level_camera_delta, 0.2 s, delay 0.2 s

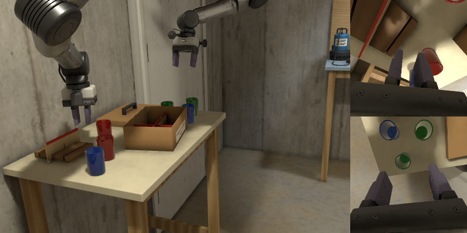R 26 212 1413, -13 95 -28, -91 0 41, 65. L -304 312 1035, 0 100 0, 100 0 5, 22. Base. Camera 426, -2 29 96, 100 5 0

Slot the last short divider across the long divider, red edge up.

R500500500 L417512478500549500500 B500500500
